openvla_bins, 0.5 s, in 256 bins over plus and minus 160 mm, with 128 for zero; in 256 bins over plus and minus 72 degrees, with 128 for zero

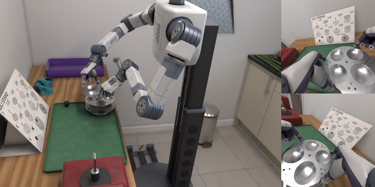R -295 -47 1534, 16 96 21, -76 26 -60, 61, tips 12 -4 125, 12 98 126, 7 45 63, -10 43 56, -22 41 51. L -201 12 1440, -29 68 67, 76 -27 60, 58, tips 11 3 125, 13 -96 126, 6 -45 63, -10 -43 56, -22 -42 51. Base. Camera 862, 6 -88 -48

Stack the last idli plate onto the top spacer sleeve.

132 128 148 129 125 126 122 128 128 128 128 128 128 128 128 128 128 128 128 128 128 128 134 127 149 129 125 126 115 128 128 128 128 128 128 128 128 128 128 128 128 128 128 128 128 128 128
